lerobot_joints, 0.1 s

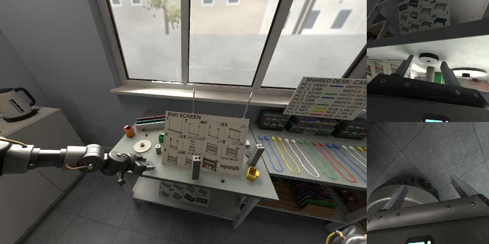R joints 14 48 -118 80 7 -31 150, 60 -401 362, 0 0 -100, -71 -71 1, 110. L joints 90 36 -123 108 -15 -21 98, 575 119 768, 44 -52 -73, 76 65 0, 68. Torso joints 634. Base. Head -8 36. Camera 137 -13 1347, 80 -12 -58, -14 -99 0
{"right_j1.pos": 14.3, "right_j2.pos": 47.6, "right_j3.pos": -117.7, "right_j4.pos": 80.3, "right_j5.pos": 7.3, "right_j6.pos": -31.3, "right_j7.pos": 149.6, "right_grip.pos": 100, "left_j1.pos": 90.1, "left_j2.pos": 35.6, "left_j3.pos": -123.4, "left_j4.pos": 107.6, "left_j5.pos": -14.8, "left_j6.pos": -20.5, "left_j7.pos": 98.0, "left_grip.pos": 62, "t1.pos": 634.2, "forward.pos": 0.0, "left.pos": 0.0, "turn_left.pos": 0.0, "pan.pos": -8.3, "tilt.pos": 35.6}

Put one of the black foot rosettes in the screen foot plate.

{"right_j1.pos": 14.3, "right_j2.pos": 47.6, "right_j3.pos": -117.7, "right_j4.pos": 80.3, "right_j5.pos": 7.3, "right_j6.pos": -31.3, "right_j7.pos": 149.6, "right_grip.pos": 100, "left_j1.pos": 90.1, "left_j2.pos": 35.6, "left_j3.pos": -123.4, "left_j4.pos": 107.6, "left_j5.pos": -14.8, "left_j6.pos": -20.5, "left_j7.pos": 98.0, "left_grip.pos": 26, "t1.pos": 634.2, "forward.pos": 0.0, "left.pos": 0.0, "turn_left.pos": 0.0, "pan.pos": -8.3, "tilt.pos": 35.6}
